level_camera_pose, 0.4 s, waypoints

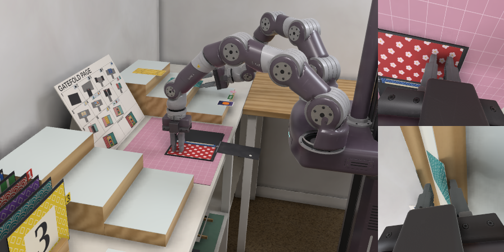R 65 614 1852, -93 28 24, 27 96 -8, 32. L -27 696 1346, 4 100 -1, -97 4 24, 17. Base. Camera 713, 1 41 91, 100 -2 0
R516653713407528524527596492032 L493674586504600499403504524017 B500500500

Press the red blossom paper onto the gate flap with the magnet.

L493671586497600501403497526017 B501500500
